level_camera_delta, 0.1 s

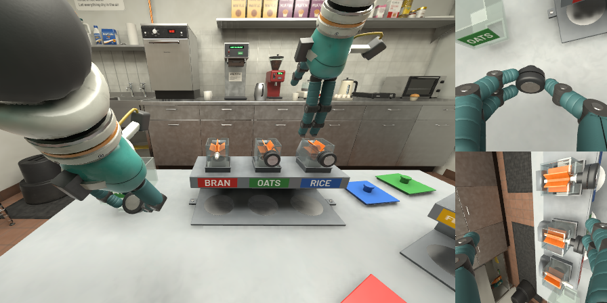R 165 41 377, 6 78 63, 0 63 -78, 126, tips 0 -75 145, 12 74 146, -12 74 146. L -155 178 216, -15 87 47, 94 27 -20, 31, tips 0 25 145, 12 -23 147, -12 -24 146. Base. Head 0 23. Camera 341, 0 39 92, 100 0 0

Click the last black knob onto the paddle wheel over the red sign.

R500500500t500500500i500500500m500500500 L516497512509500503485t500493498i500506499m500507498
